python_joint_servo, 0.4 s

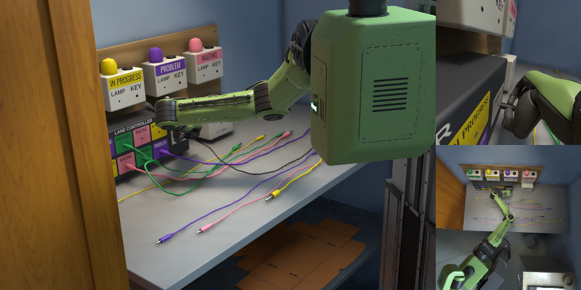R joints 4 56 75 -99 134, 337 -701 890, 12 -50 -86, -77 -60 23, 0, tips 17 35 106, 19 56 108, 6 45 63, -10 43 57. Torso joints 708. Base. Camera 394 850 1455, -10 -93 -36, -99 12 -6
arm.servo_j([0.073, 0.971, 1.316, -1.729, 2.337])
arm.gripper.move(0.000)
arm.move_thumb(0.017, 0.035, 0.106)
arm.move_index(0.019, 0.056, 0.108)
arm.move_middle(0.006, 0.045, 0.063)
arm.move_ring(-0.010, 0.043, 0.057)
torso.move(0.708)
base.move(0.000, 0.000, 0.000)

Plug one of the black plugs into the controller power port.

arm.servo_j([0.085, 0.968, 1.300, -1.715, 2.333])
arm.move_thumb(0.021, 0.060, 0.090)
arm.move_index(0.023, 0.034, 0.091)
arm.move_middle(0.006, 0.045, 0.064)
arm.move_ring(-0.010, 0.043, 0.056)
